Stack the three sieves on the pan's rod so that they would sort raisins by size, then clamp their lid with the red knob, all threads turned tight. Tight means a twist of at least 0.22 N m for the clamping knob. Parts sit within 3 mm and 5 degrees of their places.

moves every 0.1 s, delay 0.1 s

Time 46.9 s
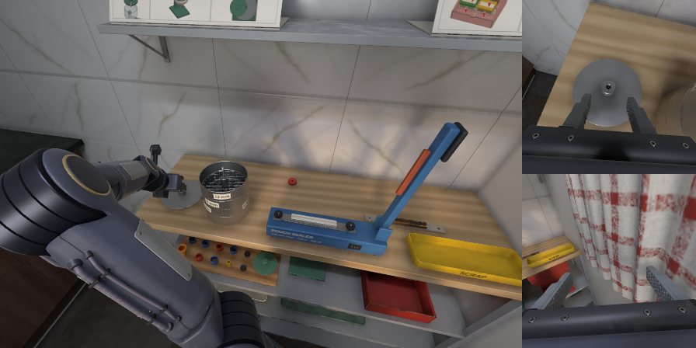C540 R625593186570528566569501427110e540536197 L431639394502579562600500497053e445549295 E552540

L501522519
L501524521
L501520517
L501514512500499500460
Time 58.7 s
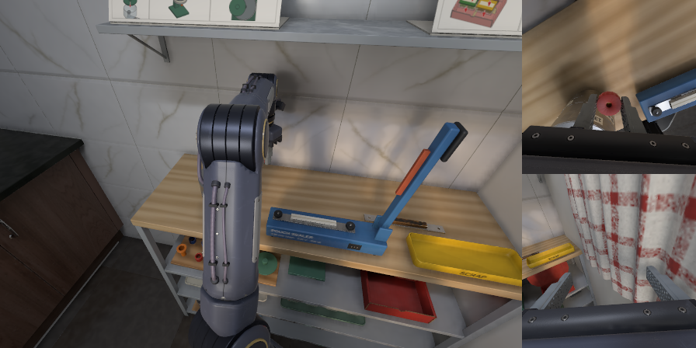C540 R625593186570528566569501427110e540536197 L499611397501600500578499437034e489543318 E552540

L458485473500483501500
L462490476499485500500
L466495478499487500500
L470498480500488500500
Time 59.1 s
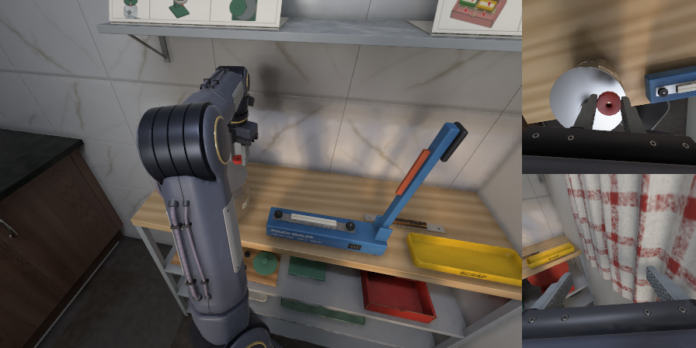C540 R625593186570528566569501427110e540536197 L482606386500600500591500458034e476540307 E552540

L475499484500491500500
L479500487500493500500
L488500492500496501500
L496500497500498501500
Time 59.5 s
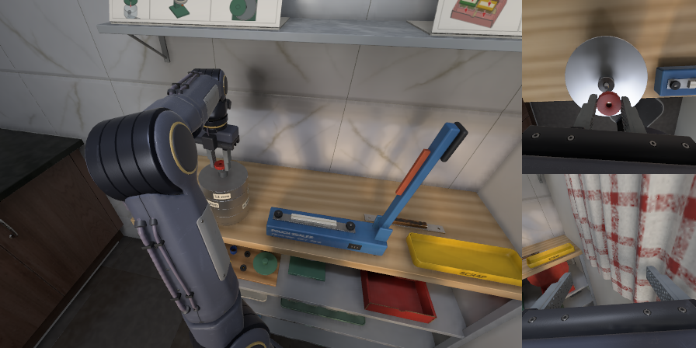C540 R625593186570528566569501427110e540536197 L472606380501600500595500469034e470540301 E552540

hold
hold
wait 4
L501500500
hold
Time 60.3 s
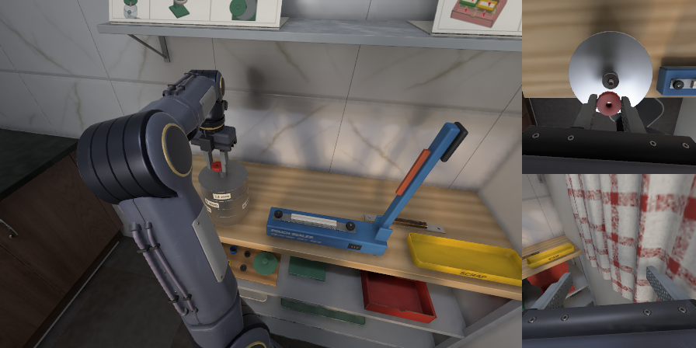C540 R625593186570528566569501427110e540536197 L472606379500600500595500470034e470540302 E552540

hold
hold
L502499506
L504500513
L505501514
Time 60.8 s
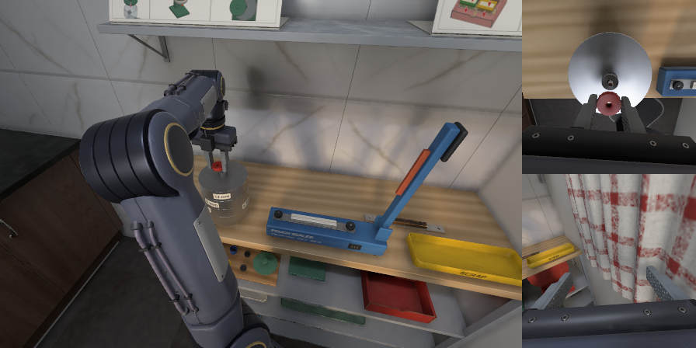C540 R625593186570528566569501427110e540536197 L473606381500600500595500470034e473540305 E552540

L503502510
L502502505
L500503501
L500504499
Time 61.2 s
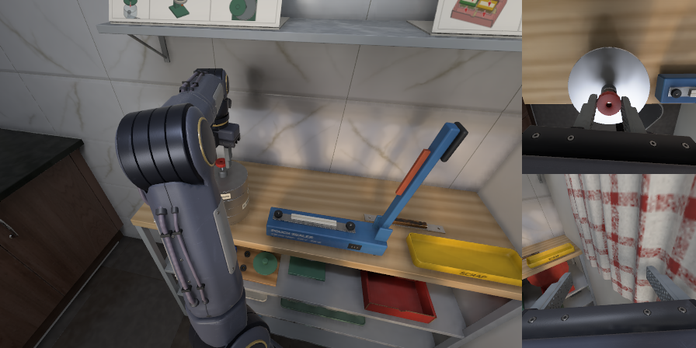C540 R625593186570528566569501427110e540536197 L474607385500600500595500470034e477540307 E552540

L500504499
L500505499
L500506499
L500504500
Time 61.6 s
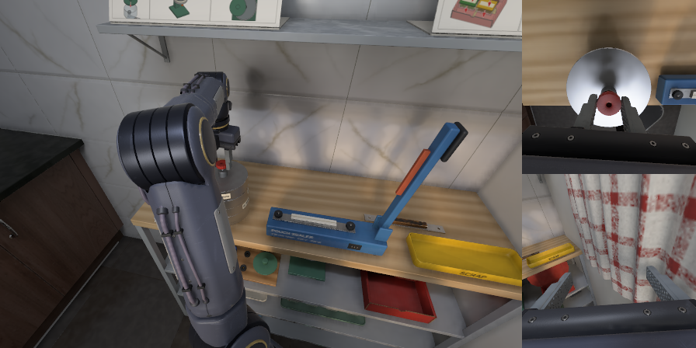C540 R625593186570528566569501427110e540536197 L474610385500600500595500470034e477540308 E552540

hold
hold
L500500500500523500500
L500500500500547500500
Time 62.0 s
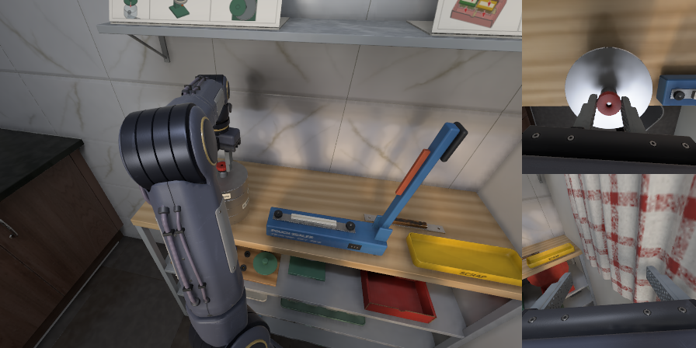C540 R625593186570528566569501427110e540536197 L474610385500600500594500467034e477540308 E552540

L500500500500556500500
L500500500500557500500
L501500500500556500500
L501500499500557500500
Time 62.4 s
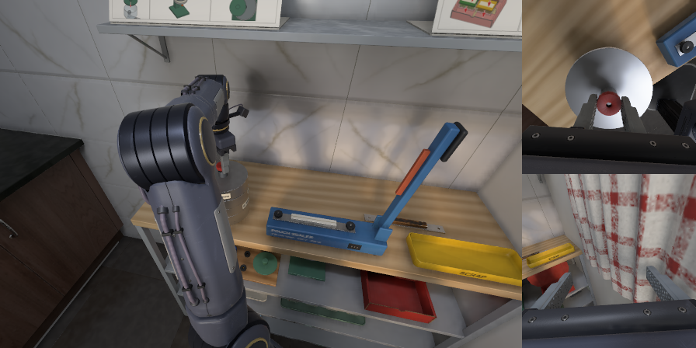C540 R625593186570528566569501427110e540536197 L474610385500600500540500408034e476540308 E552540

L501500499500556500500
L501500499500556500500
L501500499500558500500
L500500499500556500500
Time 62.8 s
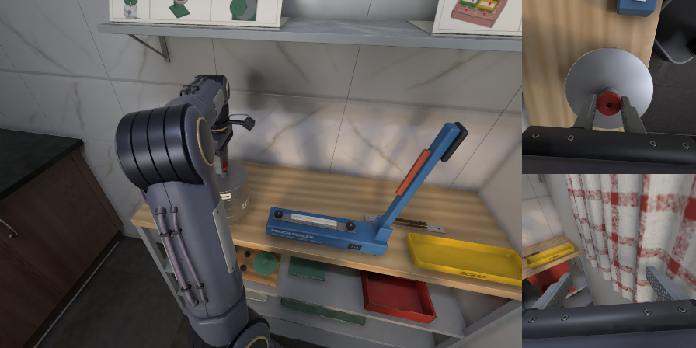C540 R625593186570528566569501427110e540536197 L474611385500600500459500409034e476541308 E552540

L500500499500557500500
L500500499500557500500
L500500498500557500500
L500500498500556500500
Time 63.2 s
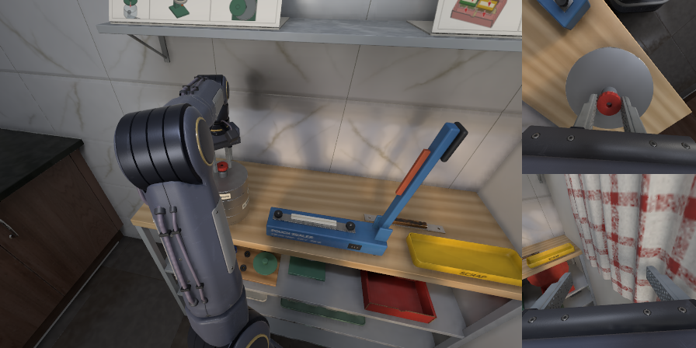C540 R625593186570528566569501427110e540536197 L474611385500600500405500470034e475541308 E552540

L500500498500556500500
L500500498500557501500
L499500498500557501500
L499500499500558500500
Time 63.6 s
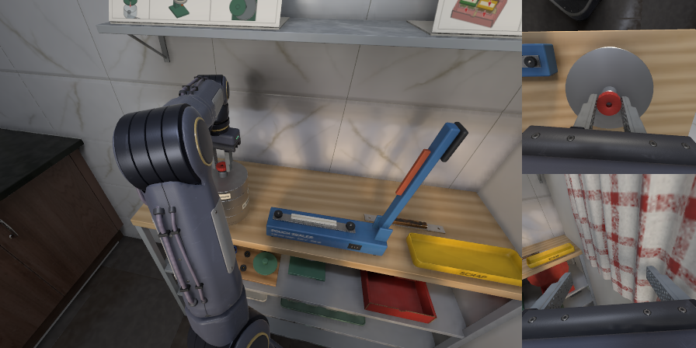C540 R625593186570528566569501427110e540536197 L474611385500600500408500540034e475541307 E552540

L499500499500557500500
L499500499501556501500
L499500499501557500500
L499500499500556500500
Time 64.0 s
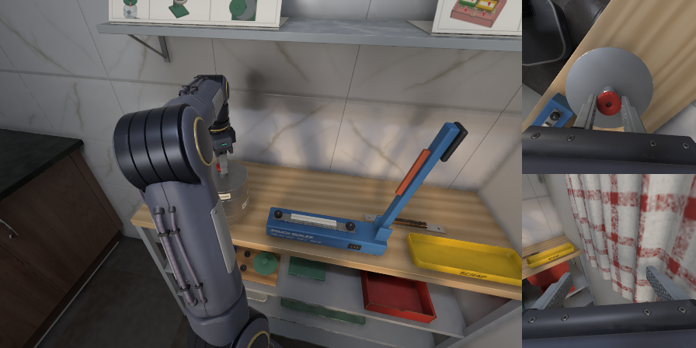C540 R625593186570528566569501427110e540536197 L474611385500600500480500598034e475541308 E552540

L499500499501556501500
L499500500501557500500
L499500500500556500500
L499500500501554500500
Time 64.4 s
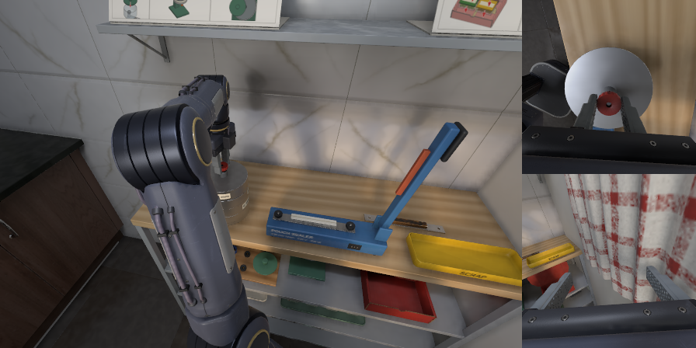C540 R625593186570528566569501427110e540536197 L474611385500600500559500581034e475541308 E552540

L499500500501537500500
L499500500500519500500
L499500500500510500500
L499500500501509500500
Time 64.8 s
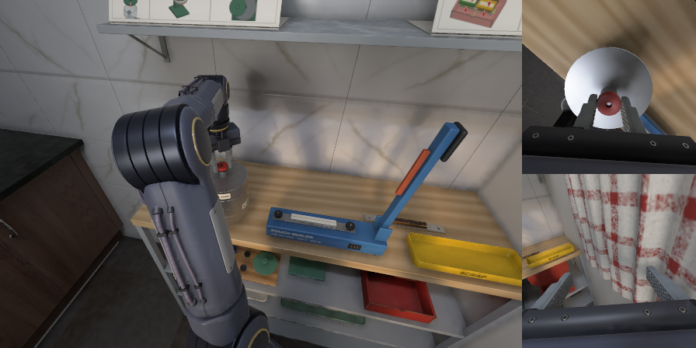C540 R625593186570528566569501427110e540536197 L474611385500600500589500545034e475541308 E552540

L499500500501509500500
L499500500500508500500
L499500500500508500500
L500500500501509500500
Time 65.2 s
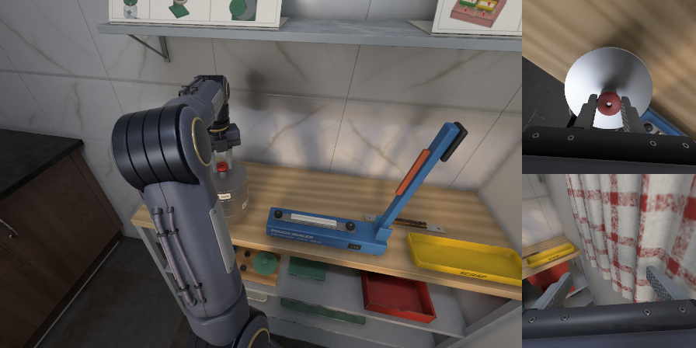C540 R625593186570528566569501427110e540536197 L474611385500600500594500533034e475541308 E552540

L500500500500508500500
L500500500500508500500
L500500500500509500500
L500500500500509500500
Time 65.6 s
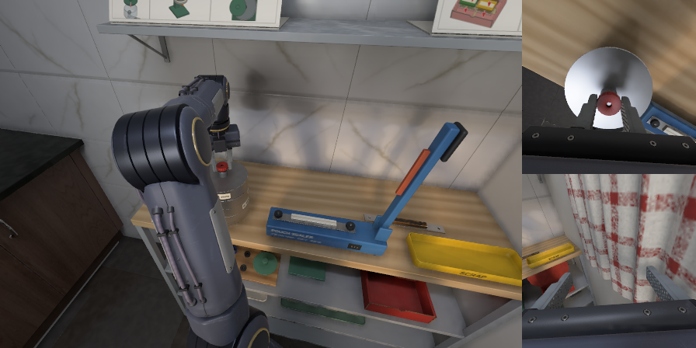C540 R625593186570528566569501427110e540536197 L474611385500600500598500521034e475541308 E552540

L500500500501508500500e494501499
hold
hold
hold
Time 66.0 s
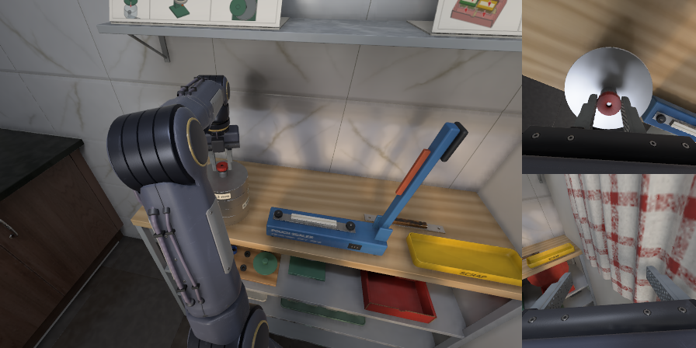C540 R625593186570528566569501427110e540536197 L474611385500600500599500512034e473541308 E552540

L500500500500500500512
hold
hold
hold
